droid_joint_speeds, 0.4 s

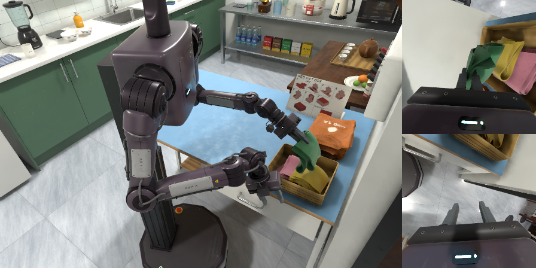R joints -10 18 -15 116 -26 -78 -41, 445 -157 936, 41 0 -91, 91 -1 41, 49. L joints -7 13 -11 106 -18 -33 -75, 565 107 996, 80 -36 -48, -45 19 -87, 10. Torso joints 872. Base. Camera 367 -779 1739, -20 75 -63, 98 21 -6

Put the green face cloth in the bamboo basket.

[0.00, 0.01, -0.01, 0.00, 0.00, 0.00, 0.00, 0.56, 0.23, -0.07, -0.10, -0.37, 0.02, -0.06, -0.05, 0.95, 0.001, 0.000, 0.000, 0.000]
